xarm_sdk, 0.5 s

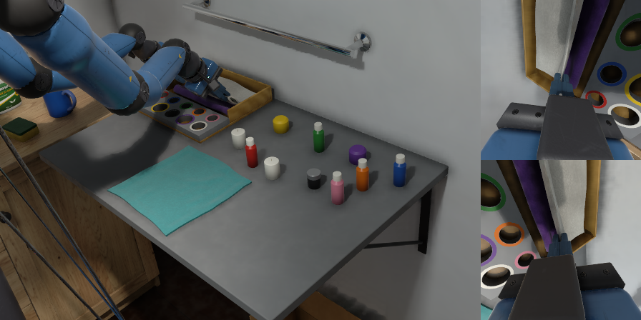R 684 35 62, 59 -5 -81, 80 -7 59, 4. L 701 225 63, 59 -6 -81, -80 7 -59, 4. Base. Camera -323 -1035 846, 57 59 -57, 65 -75 -12
right.set_servo_cartesian([684.3, 35.4, 61.7, 143.8, -0.1, 84.8])
right.set_gripper_position(36)
left.set_servo_cartesian([700.9, 225.2, 62.8, -143.8, -0.1, -95.3])
left.set_gripper_position(32)
base.move(0.0, 0.0, 0.0)

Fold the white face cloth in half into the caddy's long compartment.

right.set_servo_cartesian([679.0, 35.6, 52.6, 143.9, -0.1, 84.7])
right.set_gripper_position(0)
left.set_servo_cartesian([695.7, 226.1, 53.8, -144.0, -0.1, -95.2])
left.set_gripper_position(0)
base.move(0.1, 0.2, 0.0)
